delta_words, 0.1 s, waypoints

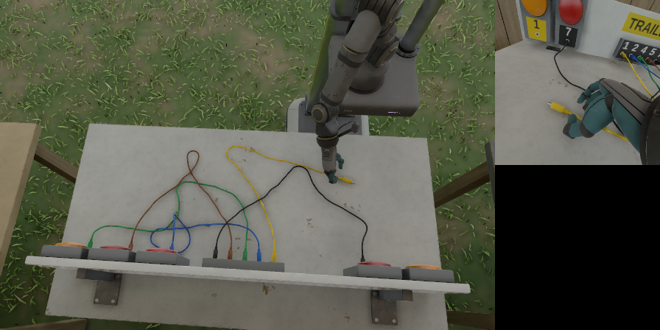R 250 1093 356, 49 85 -21, -39 0 -92, 16, tips 14 20 90, 14 59 92, 5 36 62. Base. Camera 1120, -3 94 34, 100 4 0

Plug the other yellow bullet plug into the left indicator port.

R right 8 down 6 near 5 tipaway 0 open 1t500499500i500500500m500500500 B500501500
